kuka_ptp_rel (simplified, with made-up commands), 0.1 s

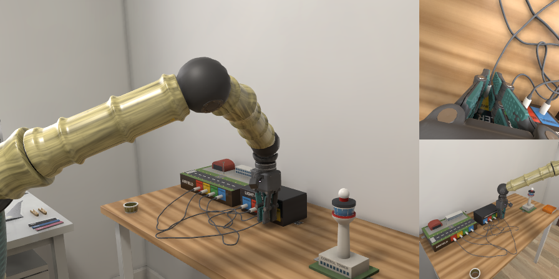R joints 123 45 31 87 -61 -60 34, 813 -449 39, 1 1 -100, 21 98 1, 10. Torso joints 561. Camera -357 -1248 594, 74 64 -21, 65 -76 -5

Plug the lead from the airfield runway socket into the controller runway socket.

PTP_REL {A1 -0.26, A2 -0.17, A3 0.10, A4 -0.52, A5 0.24, A6 -0.08, A7 -0.33}
GRIP(0.0)
